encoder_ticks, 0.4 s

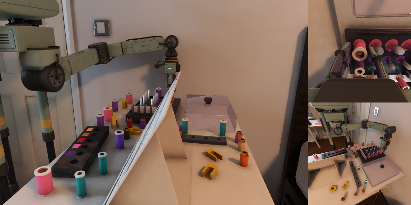R joints -84 99 85 76 -98 -97 8, 644 430 94, 0 0 -100, -1 -100 0, 48. Torso joints 592. Base. Camera 775 -753 377, -17 94 -28, 98 18 -1
1088,3177,3015,2912,934,942,2143,48,592,0,0,2048

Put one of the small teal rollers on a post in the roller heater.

1100,3212,2985,2884,910,901,2147,48,591,0,0,2048
